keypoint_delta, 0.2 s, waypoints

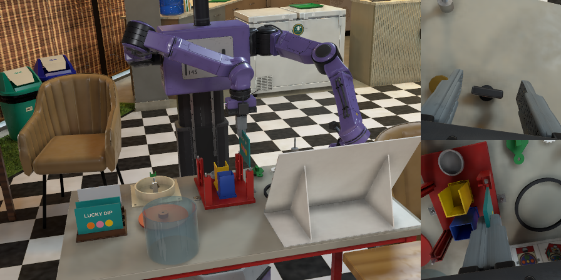R 74 564 1514, 0 100 1, 98 0 18, 3. L 395 710 1530, -11 79 60, 98 0 19, 67. Base. Camera 770, -2 36 93, 100 5 0

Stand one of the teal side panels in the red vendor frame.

R500518500505500500496500499 L500500500 B500500500
